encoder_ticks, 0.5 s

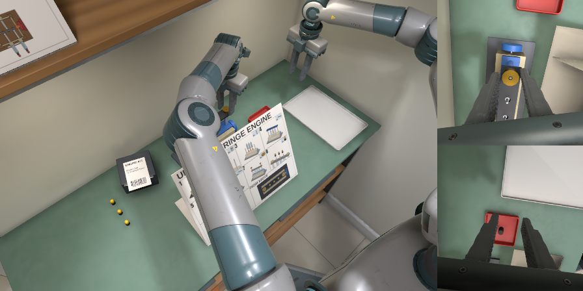R joints 108 38 -110 74 -74 85 -68, 719 -325 220, 0 1 -100, -98 -18 0, 38. L joints 103 -1 -114 53 -64 79 164, 736 -34 175, 0 0 -100, -90 -43 0, 35. Torso joints 685. Base. Camera 138 333 977, 49 -27 -83, -49 -87 0
3275,2483,798,2889,1203,3020,1276,38,3223,2032,748,2648,1316,2951,3919,35,685,0,0,2048

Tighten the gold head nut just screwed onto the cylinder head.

3274,2482,798,2888,1203,3020,1275,38,3219,2032,756,2643,1309,2958,3840,0,684,0,0,2048
